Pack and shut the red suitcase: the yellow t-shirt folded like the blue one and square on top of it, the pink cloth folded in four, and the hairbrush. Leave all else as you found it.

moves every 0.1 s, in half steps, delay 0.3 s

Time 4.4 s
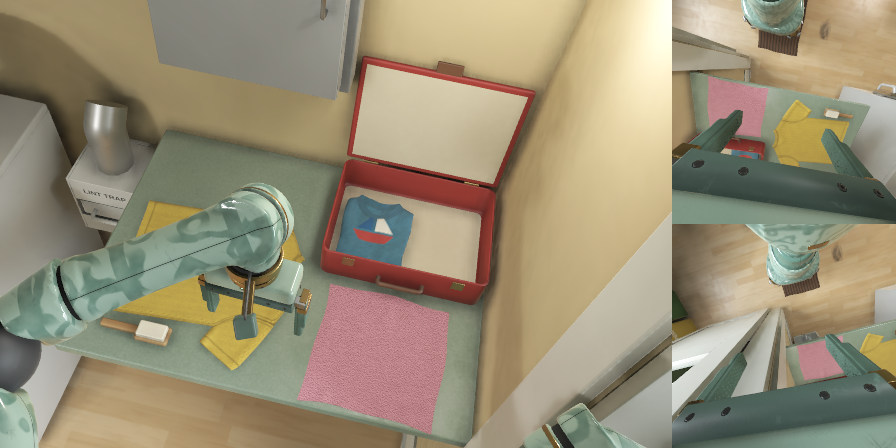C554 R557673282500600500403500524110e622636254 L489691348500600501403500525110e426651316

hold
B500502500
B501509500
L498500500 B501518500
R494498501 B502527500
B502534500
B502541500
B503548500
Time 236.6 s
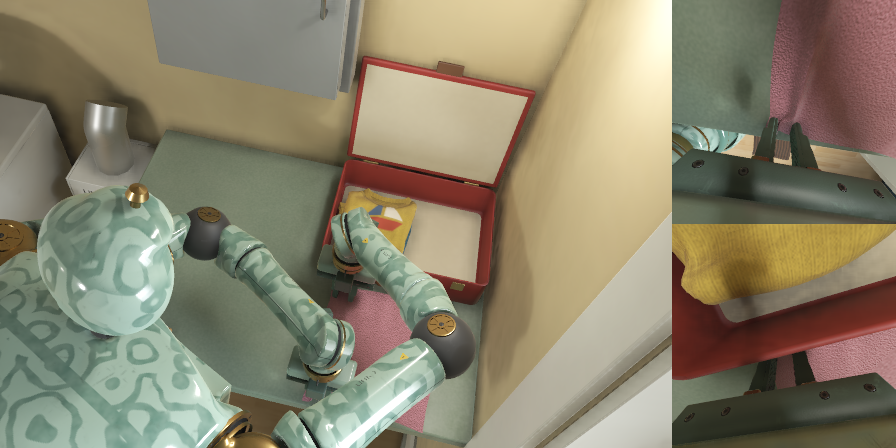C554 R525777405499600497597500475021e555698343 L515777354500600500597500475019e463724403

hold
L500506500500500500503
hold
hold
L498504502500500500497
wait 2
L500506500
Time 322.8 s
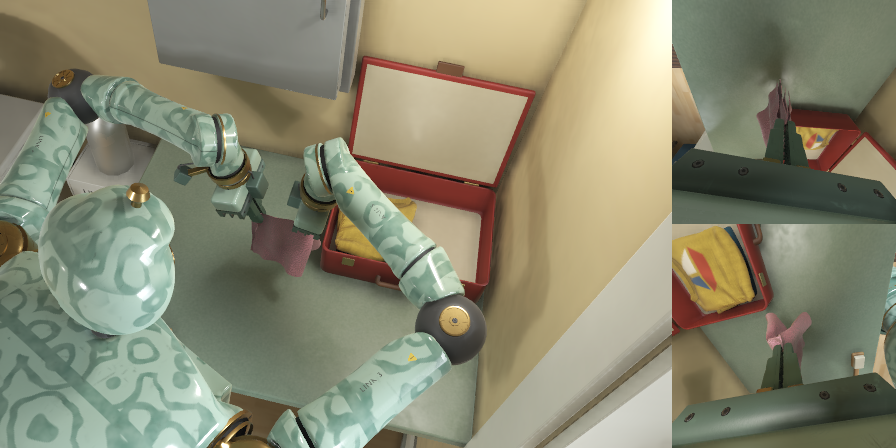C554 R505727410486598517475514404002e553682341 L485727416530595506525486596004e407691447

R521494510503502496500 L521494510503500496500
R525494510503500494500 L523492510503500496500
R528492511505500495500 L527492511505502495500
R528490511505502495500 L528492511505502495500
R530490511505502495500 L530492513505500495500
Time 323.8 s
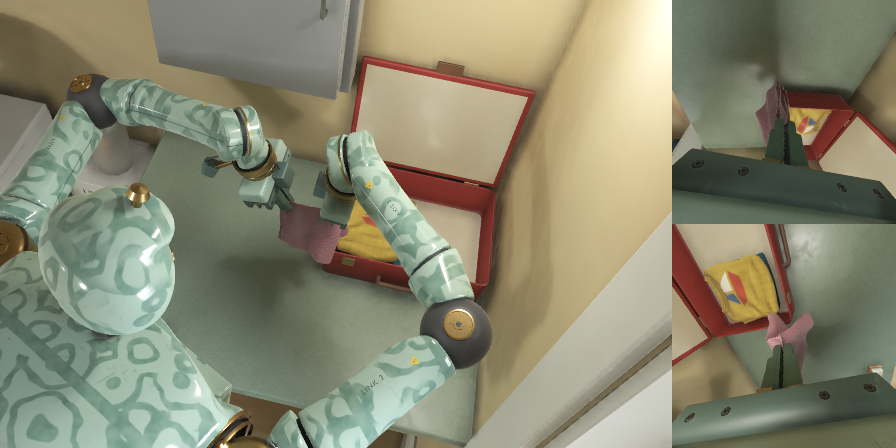C554 R518724416494597524475521406002e554679339 L499724422537592511525479594004e414692446

R542492516506502491500 L542492518505502493500
R544494516506502491500 L544494518506502491500
R548496517506502491500 L544496518508502491500e526520492
R549498519508502491500 L546496516508502491500
R550498517510502492500 L548498517510502492500
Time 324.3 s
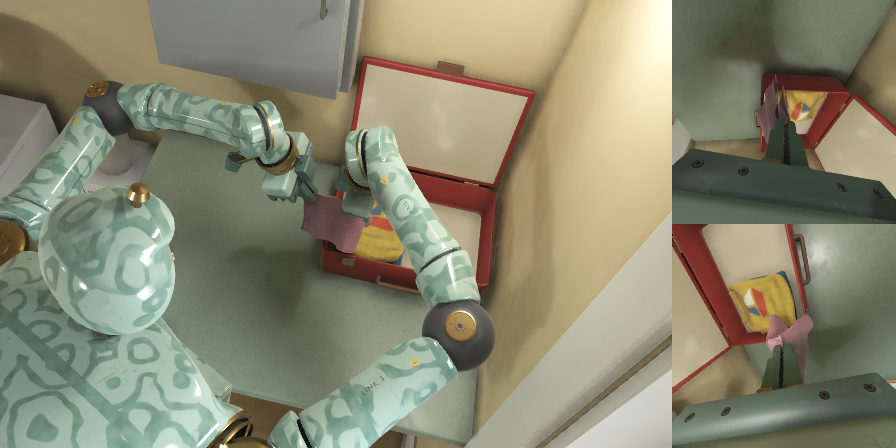C554 R528722421501596528475527407002e555678338 L509723427543589514525473593004e421694444

R550500515510502490500 L549498519510502492500
R552500515510504490500 L549498519512502490500
R552500517510504490500 L550498517512502490500
R552500517512504490500 L550500517512502490500
R552500515512504490500 L550500517512502490500
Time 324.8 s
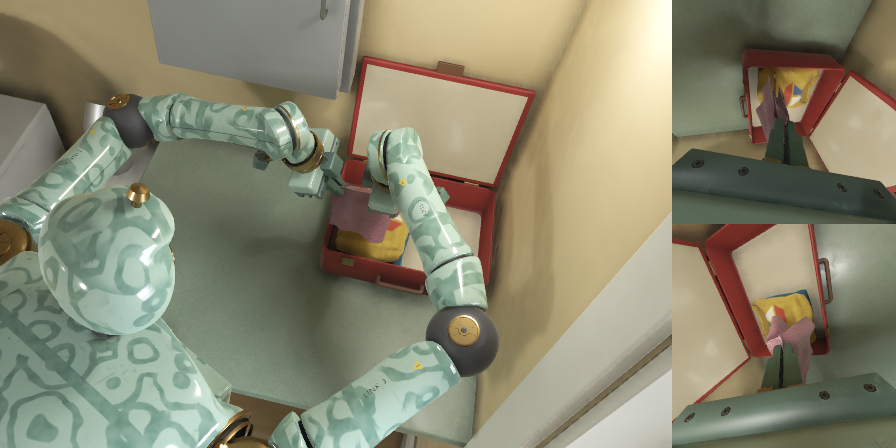C554 R541722425508593535476536410002e556679336 L523722431549585520524465590004e429698441

R554500516512502490500 L550500517512504490500
R552502515510502490500 L550500517512504490500
R552502515510504490500 L550500517512502490500
R552502515510504490500 L550500517510502490500
R552500515512504490500 L548500517510502490500
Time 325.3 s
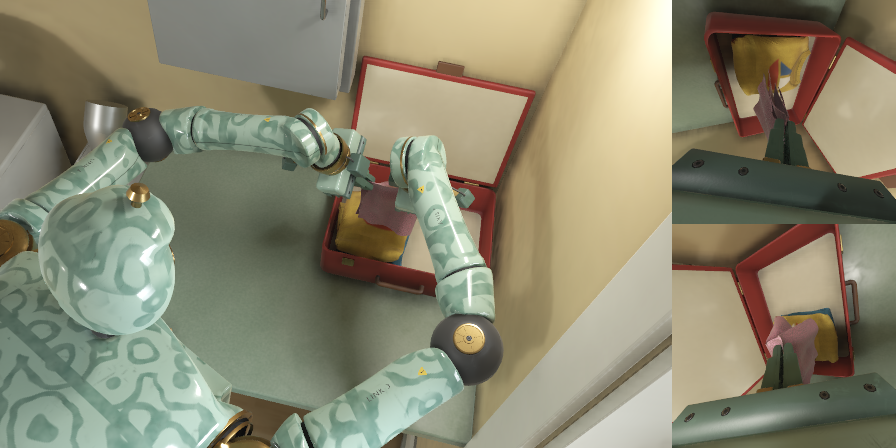C554 R555723430517589543477546414002e558682335 L536723436557578526523454586004e437701437

R550502515512504490500 L546500516512502490500
R550504515510504490500 L546502516512504492500
R550506515510504492500 L548504517512504492500
R550508517512504492500 L548508517512502492500
R548510515512504492500 L546510516512502492500
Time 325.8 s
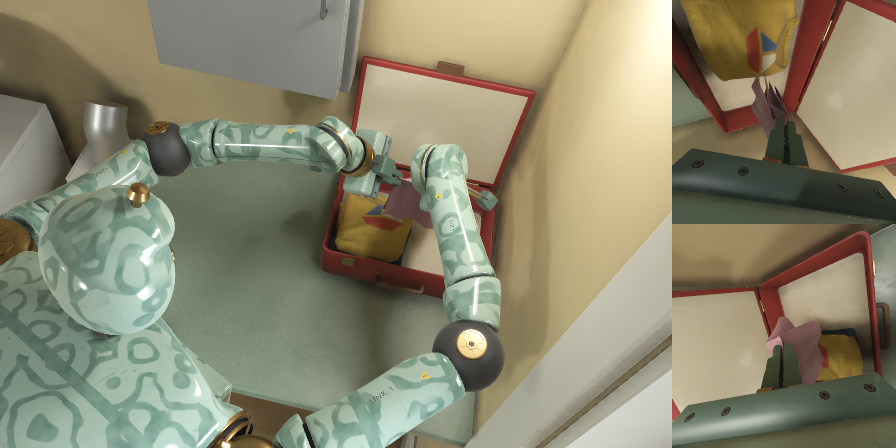C554 R569724434525583551479556420002e559685334 L550724440563570532521444580004e444703432

R546514514512504492500 L542512516511502494500
R542516516509502494500 L538514515511502494500
R536518515509502494500 L534516514509502494500
R530516513509504494500 L528518515509502494500
R524518512509504494500 L522518514509502494500
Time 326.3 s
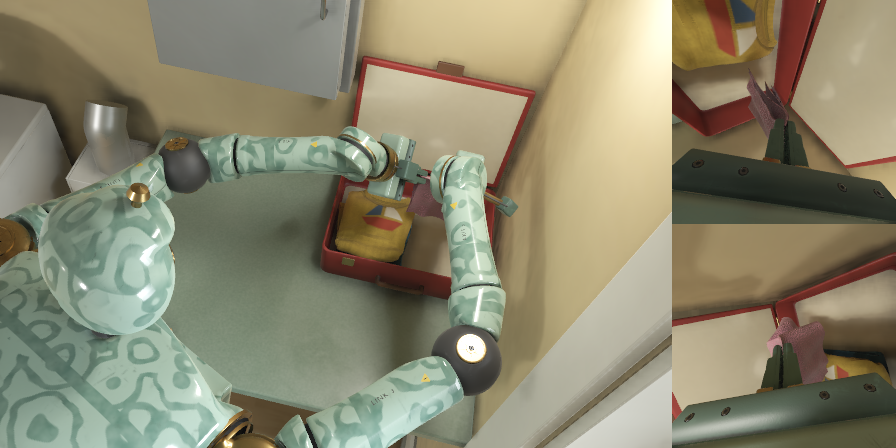C554 R581727438532576557480564426002e560690334 L562727444568564536520436574004e453705424

R518518511507502495500 L516518513507502495500
R514522511507502495500 L510520512505502497500
R510524512 L508524512505500497500
R508526510505502497500 L506526509505500497500
R507526507 L505526507504500499500
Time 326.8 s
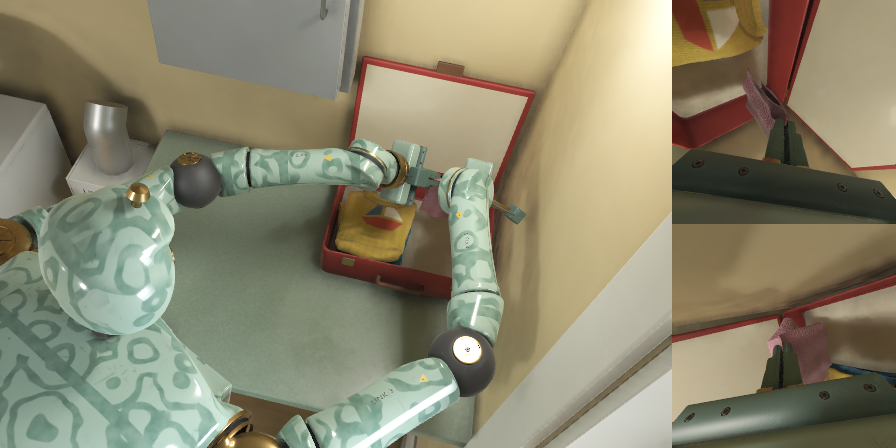C554 R588732442536570561482570431002e559695336 L569732448572558539518430569004e458706418

R505526507504502499500 L503524507504500499500
R505524507 L501522506
R503520505502502498500 L501520506502502498500
R501516504e496504501 L499518506
R500508502502500498500 L497510504
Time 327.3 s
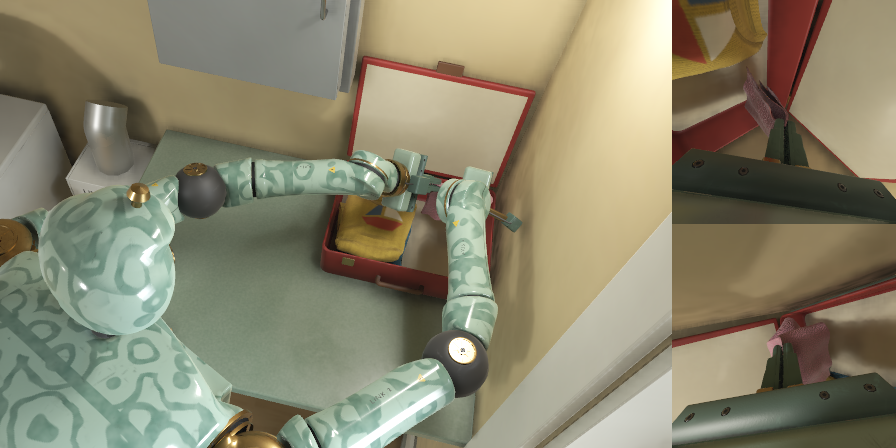C554 R590739444537568564483572433002e559700337 L571739450573555541517428567004e460709415

R500502500
hold
R500498500500502500500
hold
hold
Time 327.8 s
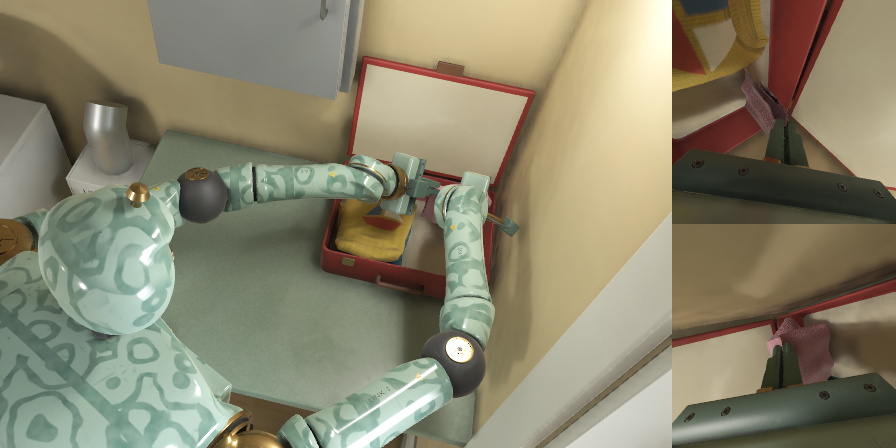C554 R591742445538566564483573434002e558702338 L572742451574554540518427566004e460711413

hold
hold
hold
hold
hold
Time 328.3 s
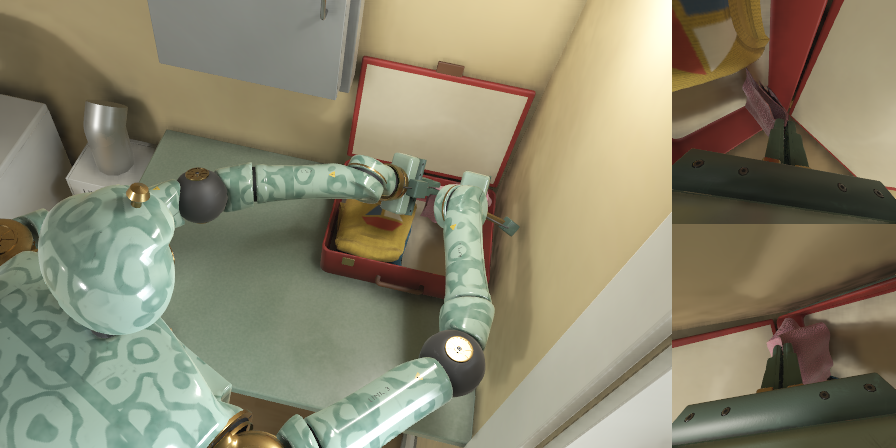C554 R591742445538567564483573434002e558702338 L572742451574554540518427566004e460711413

hold
hold
hold
hold
R500502498 L498500500
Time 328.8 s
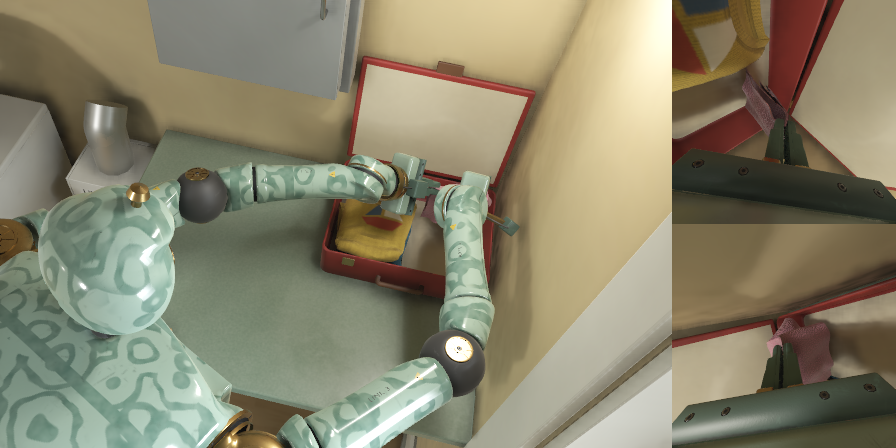C554 R591742445538567564483573434002e558702338 L572742451574554540518427566004e460711413

R498504498 L496504499
R498508498498502498500 L496508499
R498510498 L496510499498500500500
R498512498496504499500 L496512497496500499500
R499512496496504499500 L494514497
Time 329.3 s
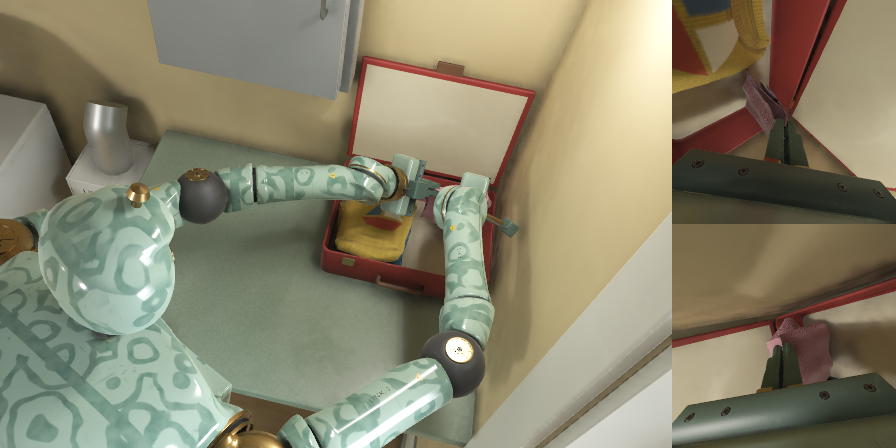C554 R590743445538567564483573434002e558702338 L572743451574554540518427566004e460711413

R499514496 L494514497496500501500
R497514493496502497500 L495514495496500501500
R499514492494504499500 L495512491496500501500
R497514491492502501500 L494512491494500501500
R496514489491502503500 L494512489491500503500
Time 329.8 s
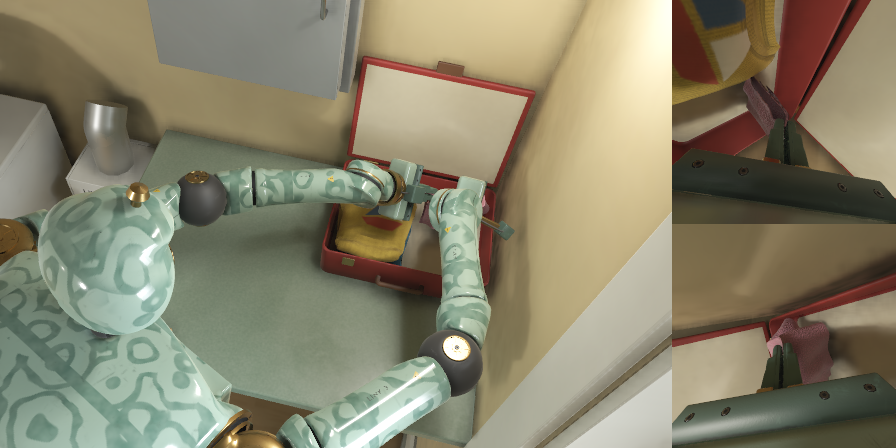C554 R590747444540568561483571432002e558703339 L571747450574556538518429568004e460713413

R497514485491502503500 L494514487491498503500
R497514483491502503500 L493512484491498503500
R497514483491500503500 L493512482491500503500
R497512485492500501500 L493512484491500505500
R497512483490502500500 L493512484489500504500
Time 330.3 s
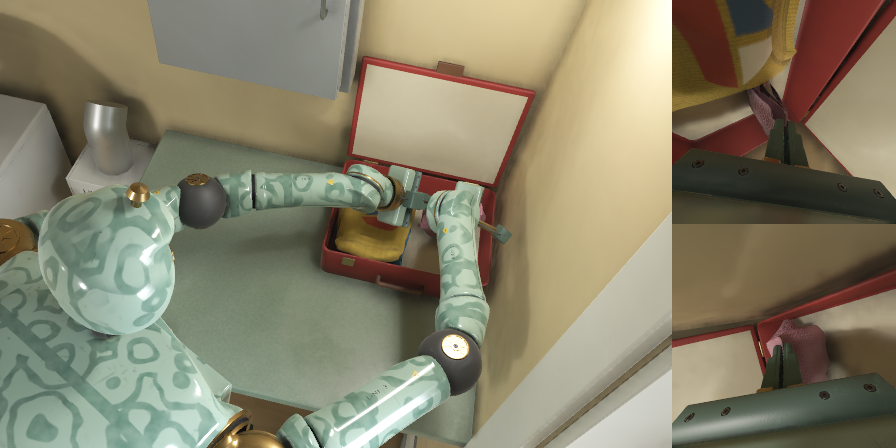C554 R589751441540573556481566427002e557703339 L570751447573559535519434573004e460715413

R497512483489502502500 L495510485489500502500
R497512485487502504500 L494510487489500502500
R496510487487500502500 L494510487489500504500
R496510487489500502500 L494510487489500504500
R498508487491502503500 L494508487489500502500
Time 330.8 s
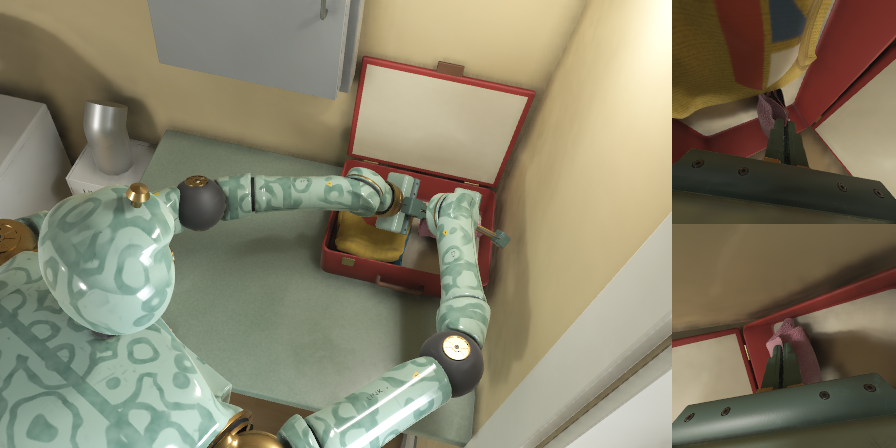C554 R588754438538578550480559422002e558703338 L569754443571564530520441578004e459716413

R498508489489502502500 L494508489491498503500
R498506489489500502500 L494506491491498503500
R498506489492500501500 L495506491491500503500
R497504491494502501500 L495504493493500503500
R499504492494502501500 L495504493493500503500
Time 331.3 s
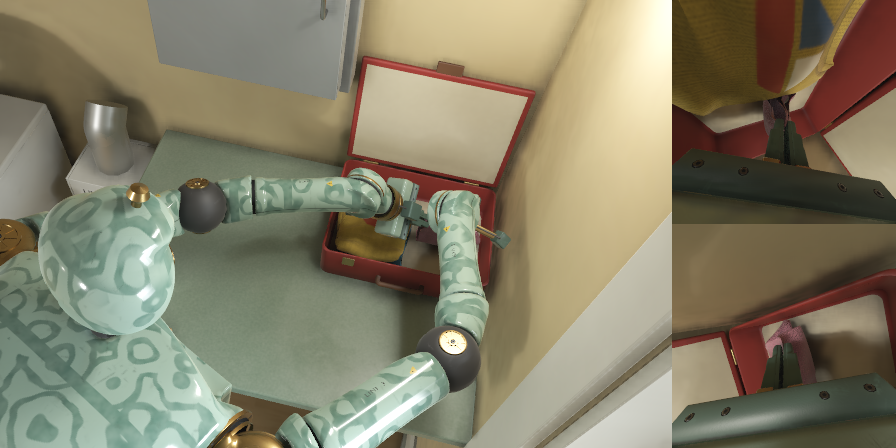C554 R588757435536583542478551417002e557702340 L569757440569568524521449583004e460717412

R499502494 L497502495
R499502496496500501500 L497500495496500501500
hold
R498500498 L496498499
hold
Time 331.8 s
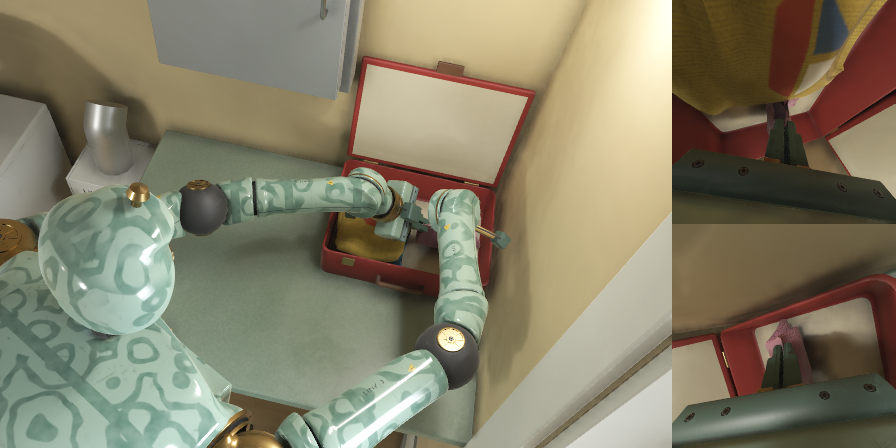C554 R587759433535586538478547415002e556702341 L568759438568571521523453586004e460717411

hold
R500500498498502500500 L498500498498500502500
R499502496494502499500 L497502495496500501500
R497506491492500501500 L495504493494500501500
R498508489492500501500 L495506491491500503500
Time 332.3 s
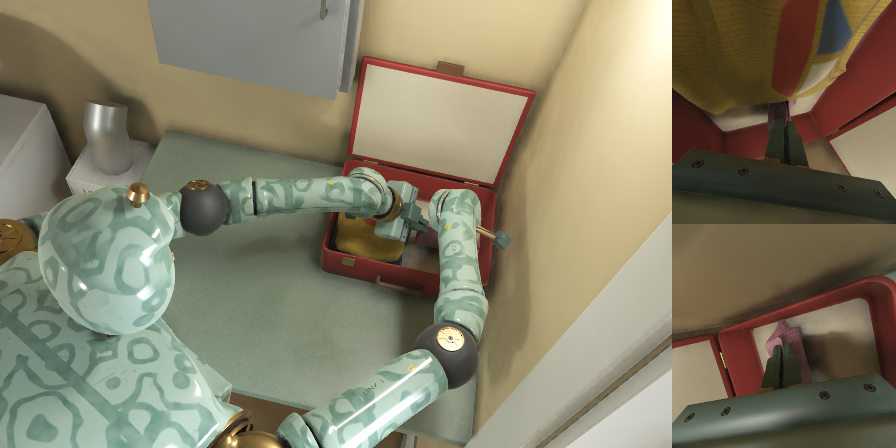C554 R587759432534586537478546414002e556702341 L568759438568571520523455586004e460717411

R498508487489502502500 L496508489489500502500
R499508486487502502500 L496508487487500504500
R497510485487500504500 L494508489487498504500
R497510485485500503500 L494506487487500504500
R497508485483500503500 L494508487485500503500
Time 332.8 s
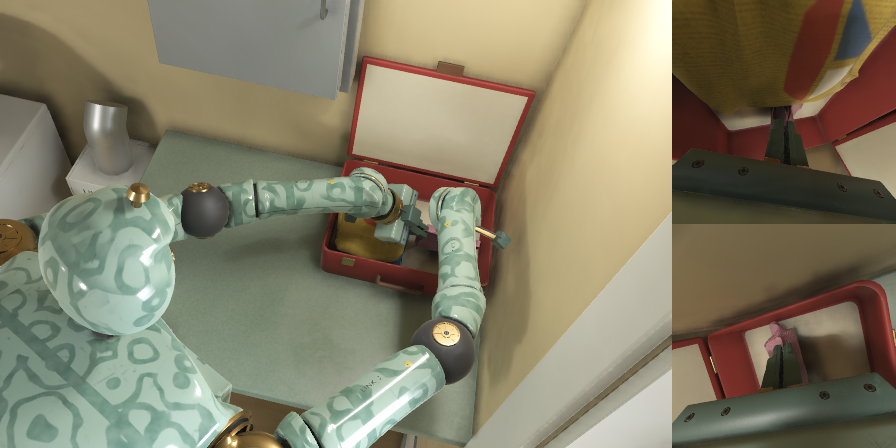C554 R587761430533589530477539411002e555702342 L568761435566573514524461589004e461717410

R496506487483502503500 L494506487483500503500
R498506487486502501500 L496504489485500503500
R498504489487500502500 L496502489489500504500
R498502489491500503500 L497502491491500503500
R497502493494500501500 L497502495491500503500
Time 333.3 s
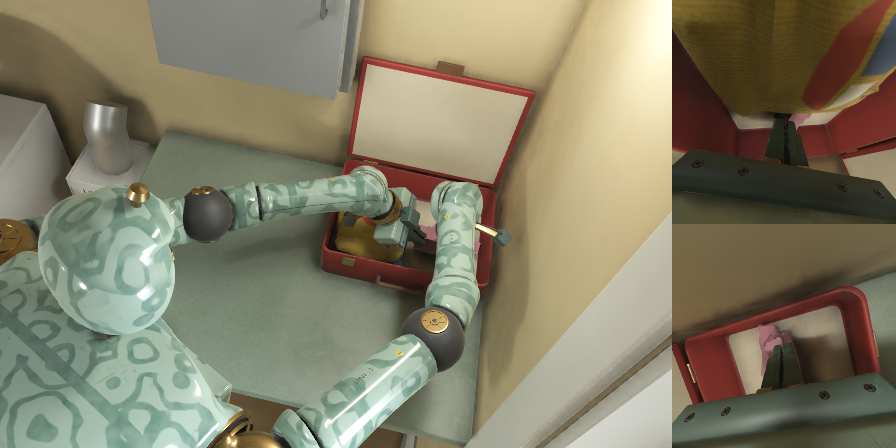C554 R586763427530594518475526407002e552701347 L567764432564577504524474593004e463716407

R499500496 L496500497e508488491
Le500498502
R498498498498502500500
hold
hold
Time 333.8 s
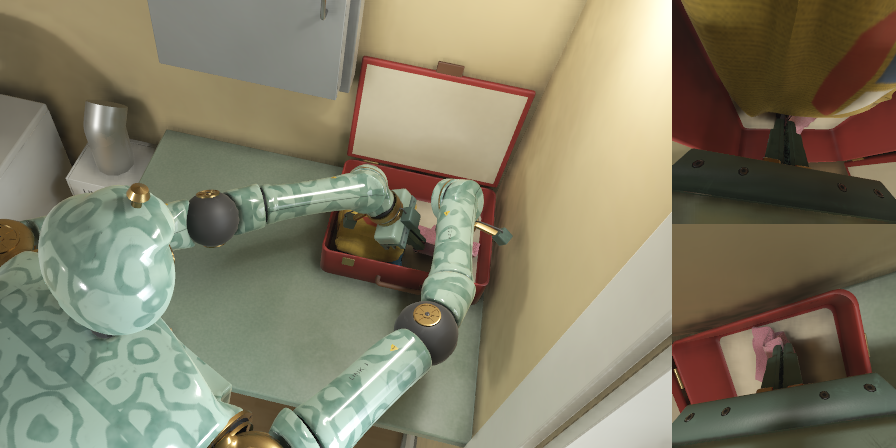C554 R586764425528595513475520405002e550702349 L567764430562578499525481595004e466712403

L496496497500500500511
L495496493500500500530
L495496491
L496494489500500500508
R498498500 L496492489
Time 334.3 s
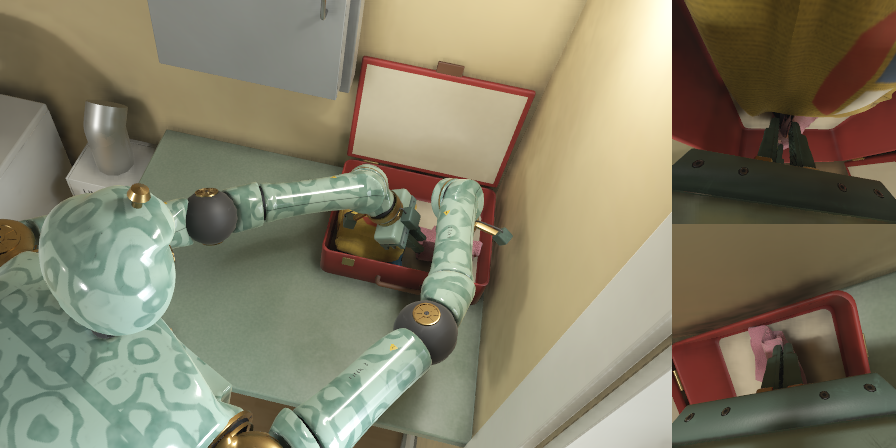C554 R586764425529595512475520405002e549702349 L567764430562578499525481595029e465713405

L494490491
L493488495
L491484496
L488478498
L486474500500500500503
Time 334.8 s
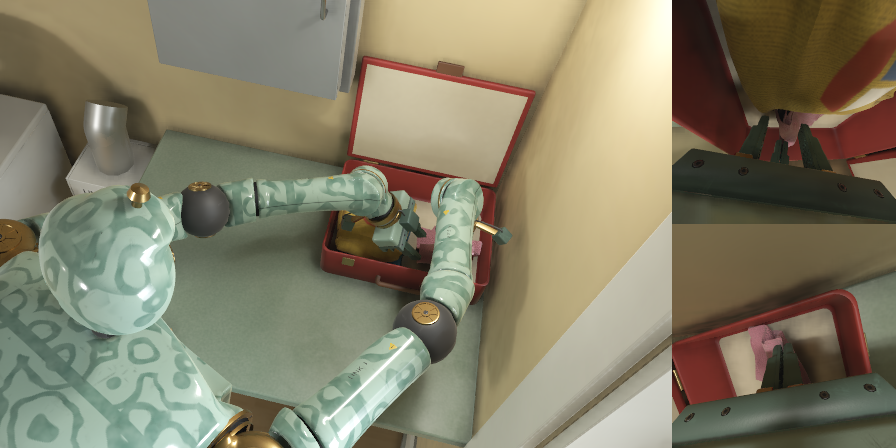C554 R586764425529595512475519405002e549702350 L565763428562578500525481595042e461717410

L484470501
L481468503502500500500
L479466502e476504522
L475466504502500500500e477504524
L473466505504500501500e475498528
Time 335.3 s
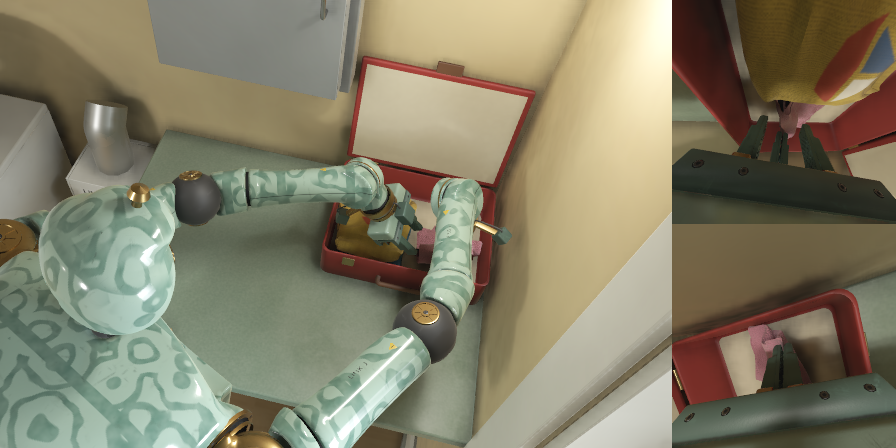C554 R586764425529595512475519405002e549702350 L562756428562578500525481595045e457717416

L473466505
L475470504504500501500
L475472504
L475476506502500500500
L477480504502500500500
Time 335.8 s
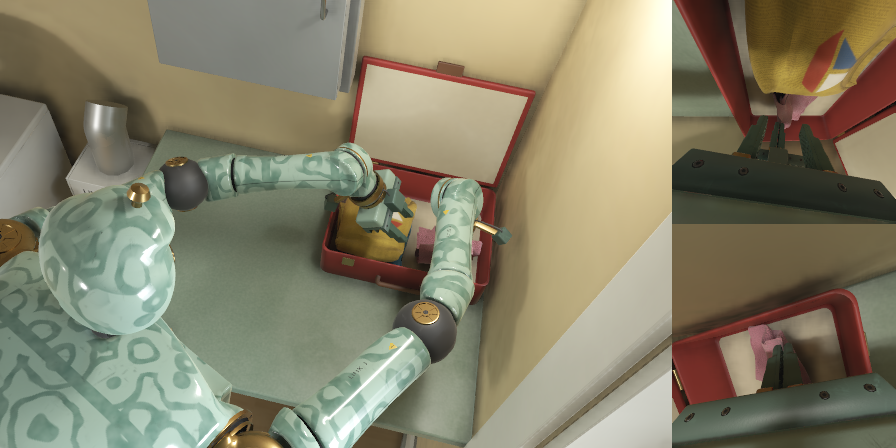C554 R586764425529595512475519405002e549702350 L556748429562578502524478594045e451717424

L483484503
L487488502
L492494501
hold
hold
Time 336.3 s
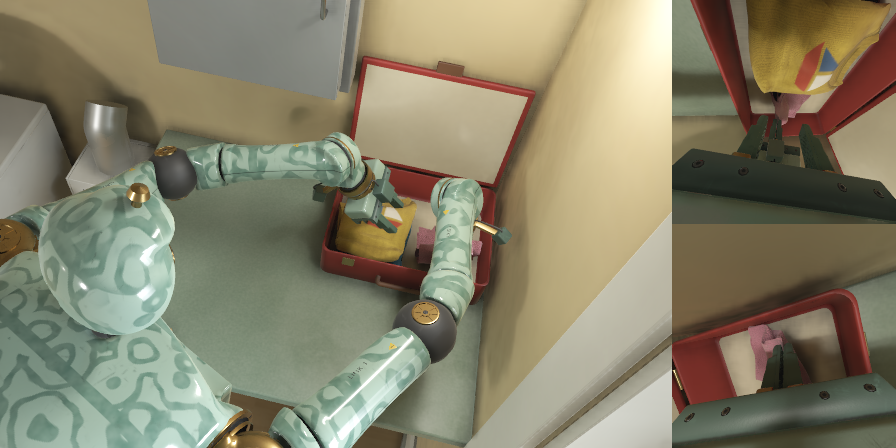C554 R586764425529595512475519405002e549702350 L550743431562578504524476594045e446716429

L500498500
hold
R499500496498498502500
R499502494
R497504491498500502500
R498506489
R496506487496500501500
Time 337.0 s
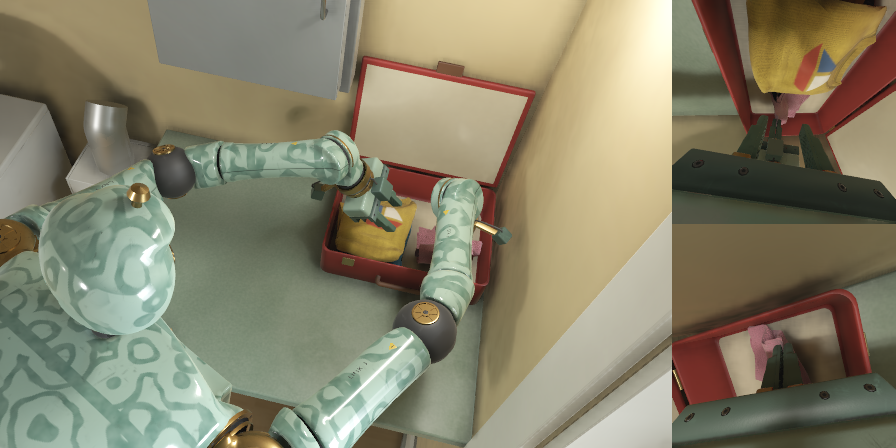C554 R586764425528595512475519405002e549702350 L550742431562579504524476594045e445716429

R497506485494500501500
R495506485
R497506485496500501500
R497508483494500501500
R497508483494500501500
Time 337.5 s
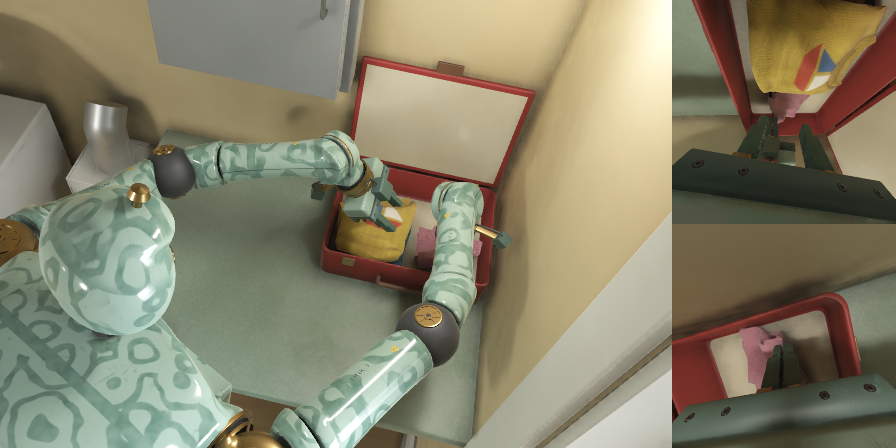C554 R585766422527596509475516404002e550702349 L550742431562579504524476594045e445716429

R497506485494502501500
R497504485493502503500
R496504487
R498504489496500501500
R500502490
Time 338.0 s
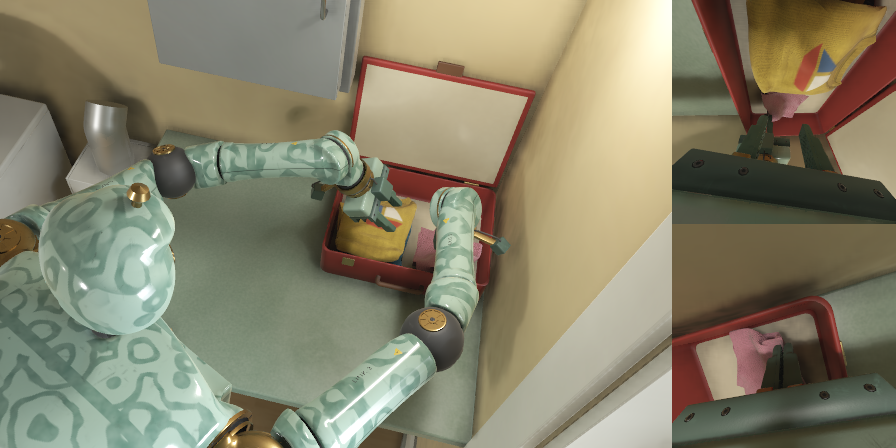C554 R585768419526596504475511404002e552702347 L550742431562579504524476594045e445716429

R497502493496500501500
R499500496
hold
hold
hold
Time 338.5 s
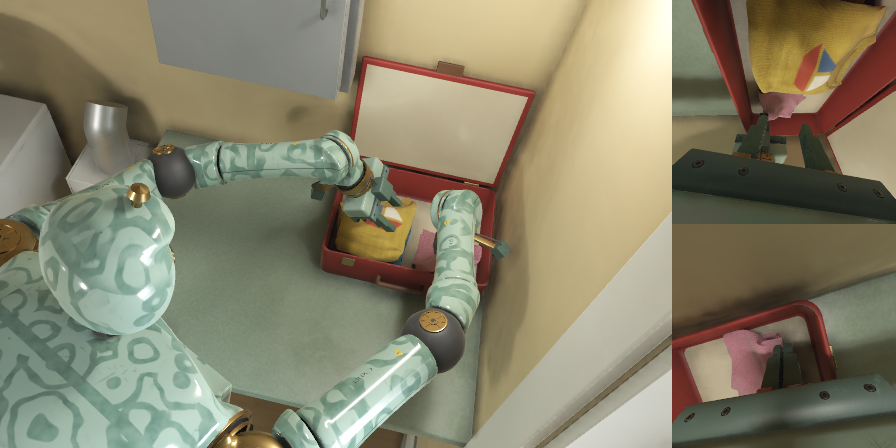C554 R584769416525597500474507404002e552702347 L550742431562579504524476594045e445716429

R498500498 L494496499
R498504500498500500510 L488494498502500502500
L482490499499500504500
R500502502498500500508 L480488498499500506500
L476488500499498508500
R500498500 L474488497499498508500
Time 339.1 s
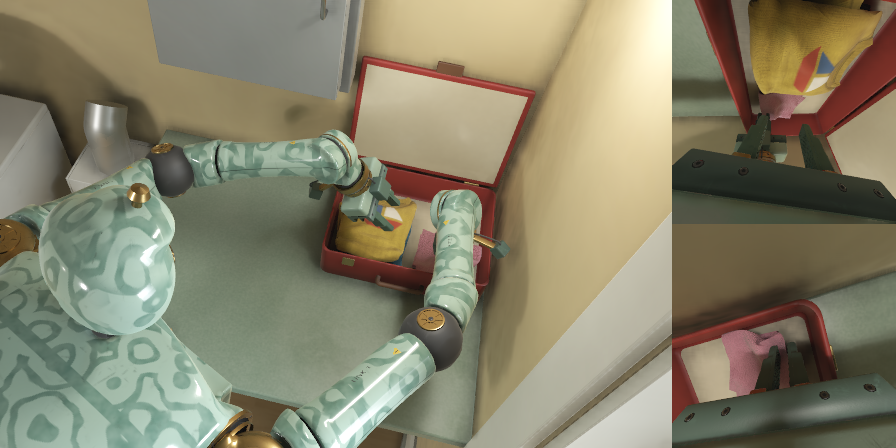C554 R584770416525597499474506404012e551703347 L548742431561579504524476594045e444715430

R498492502 L470486499499498508500
R497488504 L466484498498498510500
R498484502502500500500 L464486500498498510500
R498482500 L462488499496500511500
R496478501504500499500 L460488499496500511500
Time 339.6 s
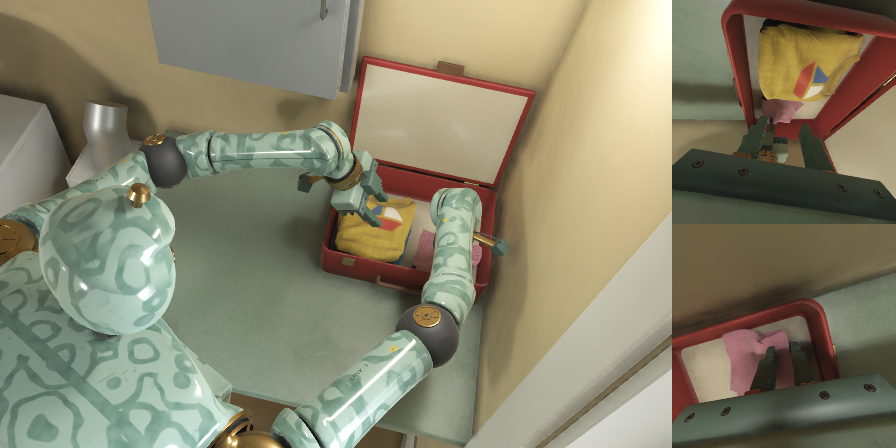C554 R584770417525597499474505403020e550703349 L541738431556583504524479595045e442713433

R493474503504498499503 L460488499498498512500
R495468503506500499500 L458488499498498512500
R495464503506500499500 L457488501498498510500
R493462505508500499500 L457490501498500510500
R491460505508500501506 L457492501498500510500
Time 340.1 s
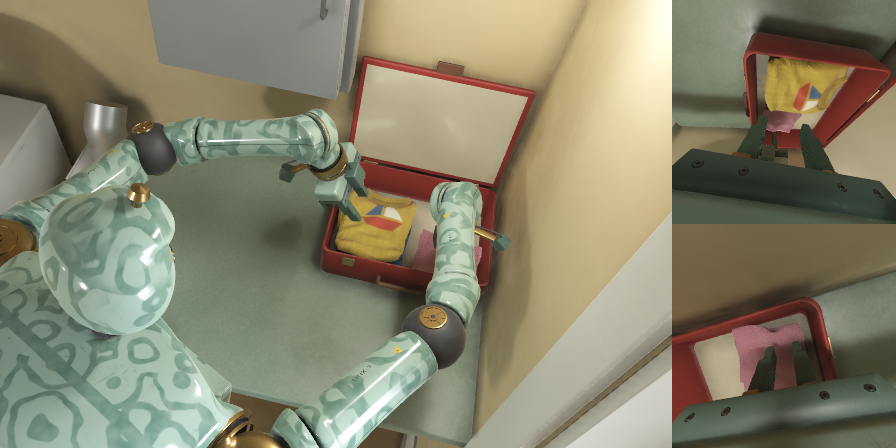C554 R583764417526597501475508404023e552700347 L531735431547588503525484595045e437709437

R493460505508498503500 L460492499496500509500
R491460505508498503503 L462492499496498509500
R491462505508500503500 L465494500498498510500
R489466504508500503500 L468496498499500508500
R491470505508500503500 L472496499499500508500
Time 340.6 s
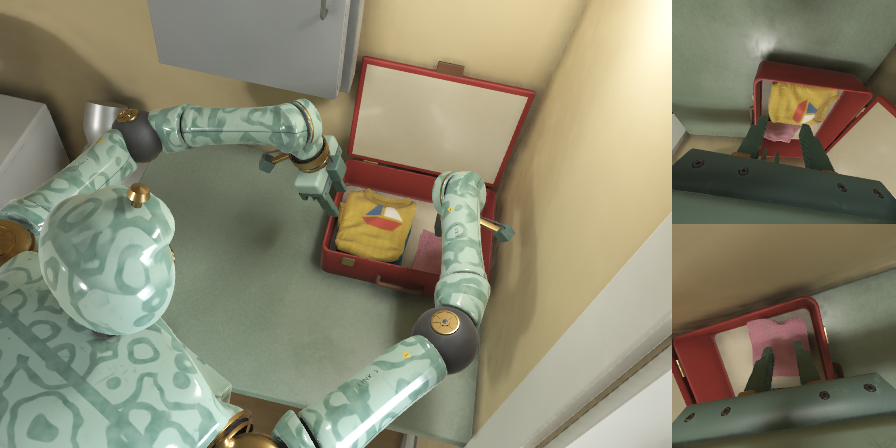C554 R582754419525597508475515404032e554694343 L520733432540592501525488596045e431705440

R493472505506500501503 L475498502499500506500
R495478503504500501500 L480498500499500504500
R494486501 L484498499499500504500
R496492499502498500500 L490498498
R498496500
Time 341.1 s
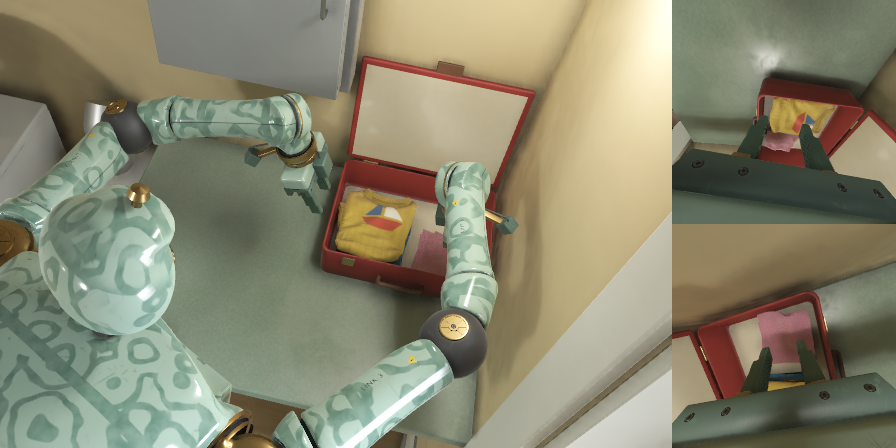C554 R580746420523596514475520405035e556690340 L513732432534594501525490596045e426703442

hold
hold
R496496499498496502500 L496498501
R492494499497492504500 L492498501500500502500
R488492500497490504500 L487498502
R486490500498488502500 L486498501498500502500
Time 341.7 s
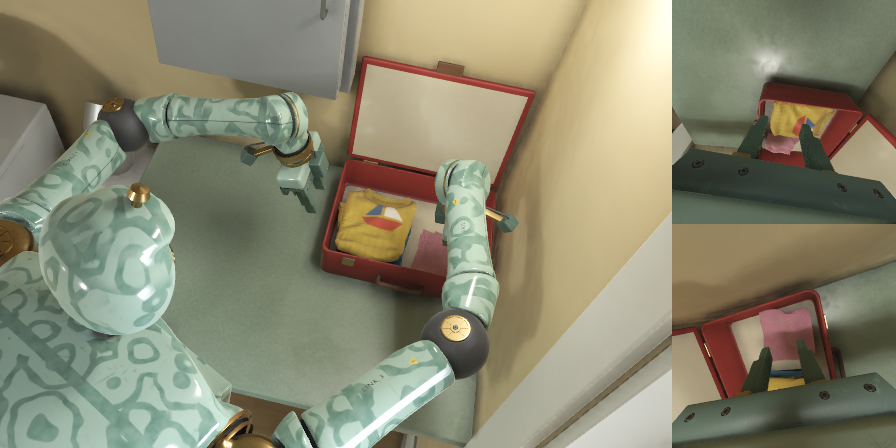C554 R579745420522596516476521405035e556690340 L511732432532595501525491596045e425702443

R486490500496486501500 L483498503498500502500
R486490500495486503503 L481500505500500502500
R484490499495486503500 L479500504499500504500
R482490499493484503500 L477498504
R480488498493482503500 L475498504499500504500
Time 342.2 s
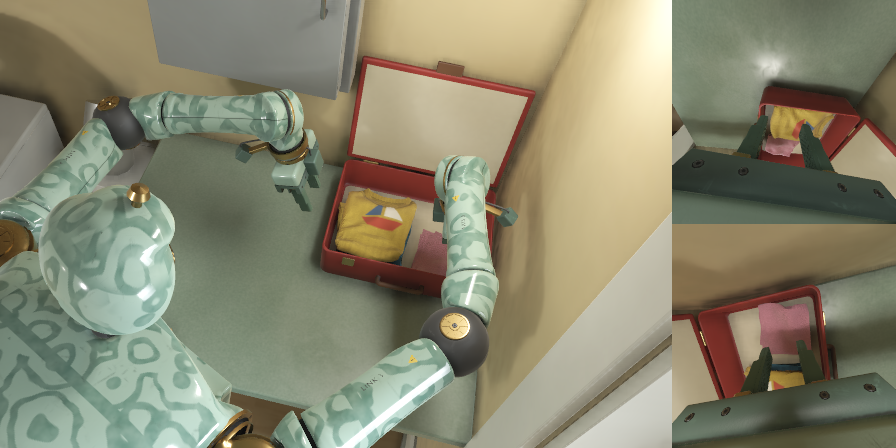C554 R577743421519597515485518403035e556688340 L508732433531595500525492596045e423702444

R480488498493480505500 L473500505499500504500
R478488498493478505500 L471500505499500504500
R476488500493478505503 L468498507499500504500
R474488499493478505500 L468498507497498506500
R474488497493476505500 L468500509497498506500
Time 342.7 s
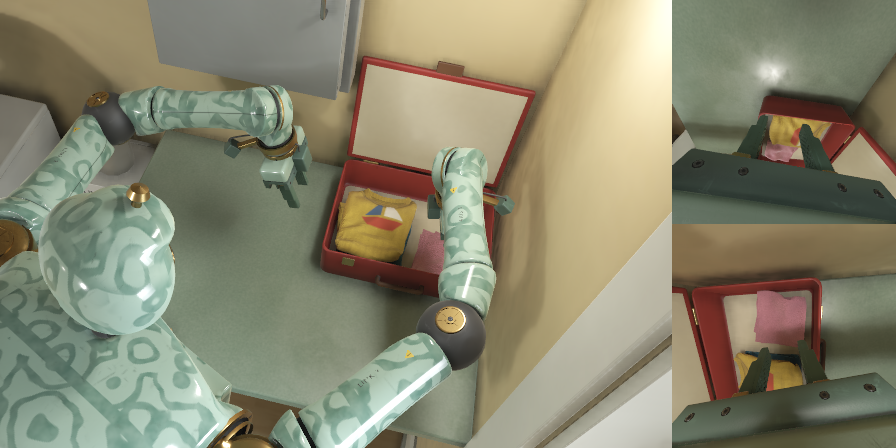C554 R572740421513598512500512401038e554686342 L502732434528596499526494596045e418701445

R474488497491474505500 L466500506499500506500
R472488497491474505503 L464498508499500506500
R470490497491474506500 L464498508
R468492496491472506500 L464498508499500506500
R466494496493472505500 L464500508499500506500
